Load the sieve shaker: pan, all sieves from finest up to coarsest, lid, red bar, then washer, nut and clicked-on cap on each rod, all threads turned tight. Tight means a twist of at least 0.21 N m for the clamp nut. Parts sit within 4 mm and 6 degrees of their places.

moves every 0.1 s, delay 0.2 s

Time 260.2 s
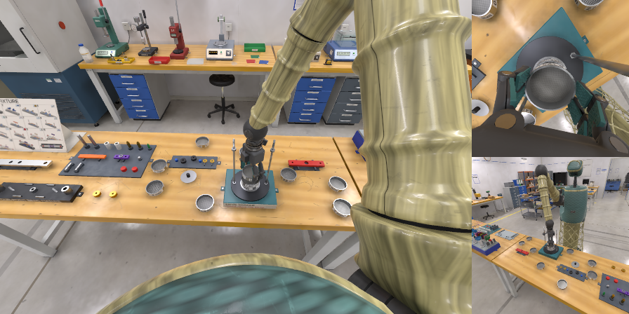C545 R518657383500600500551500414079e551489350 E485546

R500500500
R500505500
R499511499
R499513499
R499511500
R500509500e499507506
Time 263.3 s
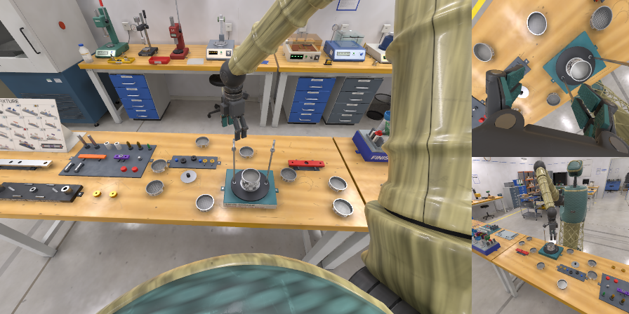C545 R497621411501600499551499414094e555485347 E485546

R470531536
R471531536
R470531536
R470531536e474544523
R470531536e476547522
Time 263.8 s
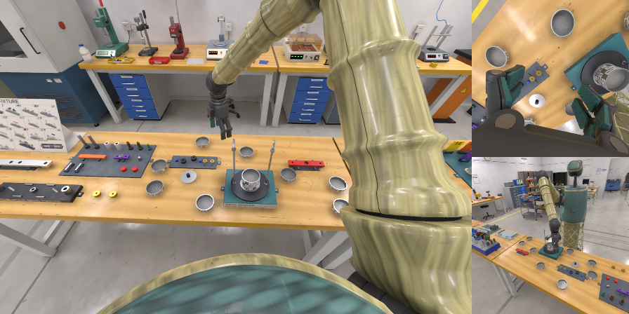C545 R481637431501600499551499414094e539506362 E485546

R471531537
R471532536
R471532536
R470532536
R471533535
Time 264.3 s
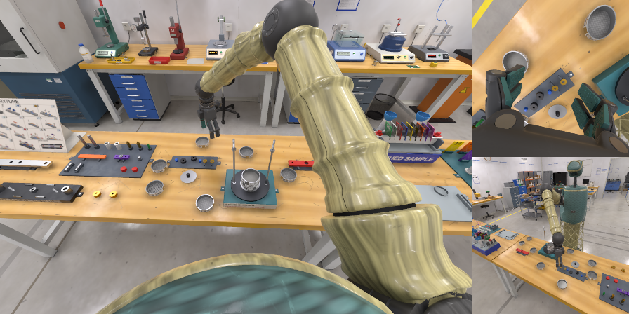C545 R466653450500600499551499414094e525533372 E485546

R472534533
R477535527
R483535519
R491528511
R496520505
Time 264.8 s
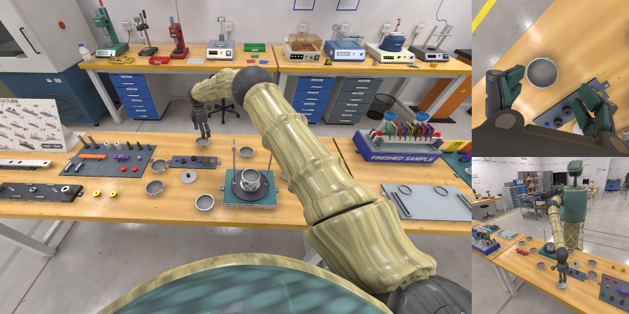C545 R452670467500600499551499414094e510568374 E485546

R499510501
hold
hold
hold
R500509499
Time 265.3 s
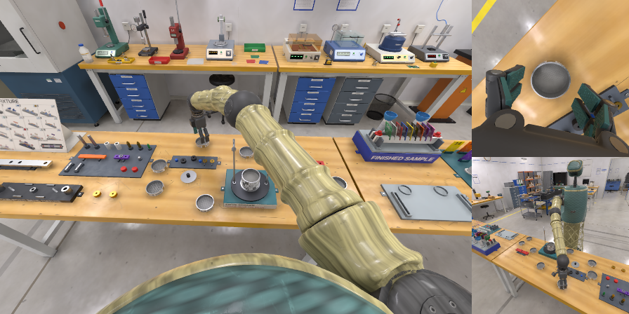C545 R451677469500600500551500414094e507574373 E485546

R500518499
R500523499
R500520500
R500512499
hold
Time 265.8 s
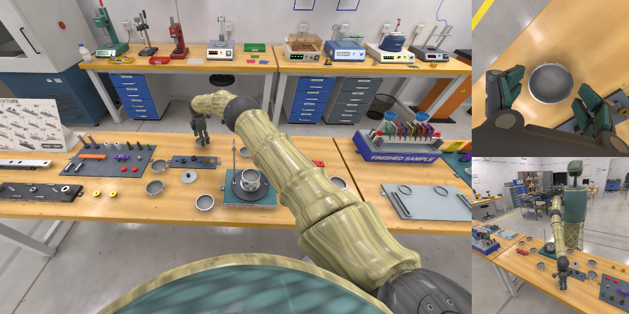C545 R451685469500600500551500414094e506582372 E485546

hold
R500500500500500500474
hold
hold
hold
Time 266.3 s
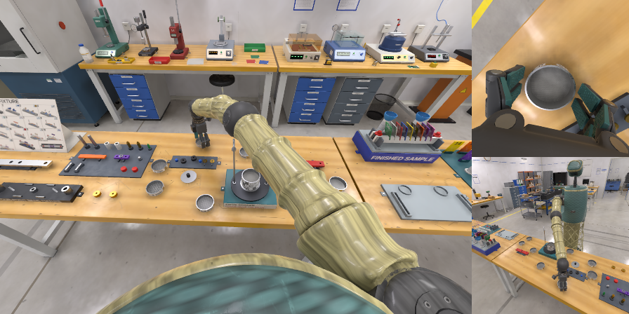C545 R451686469500600500551500414084e506583372 E485546

hold
hold
R500492500
R501483499e508481504
R503469497
R506460492
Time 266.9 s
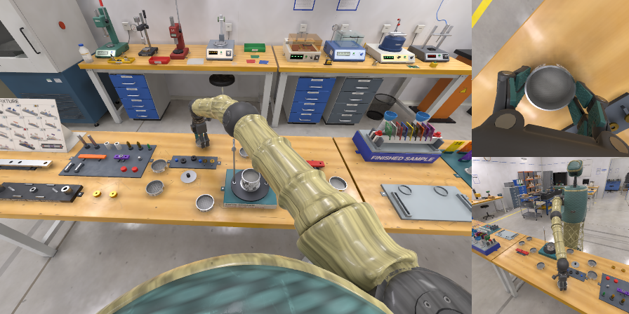C545 R451684468500600500551500414079e507579373 E485546

R511453486
R516453479
R521455473
R525458469e532435494
R527461466
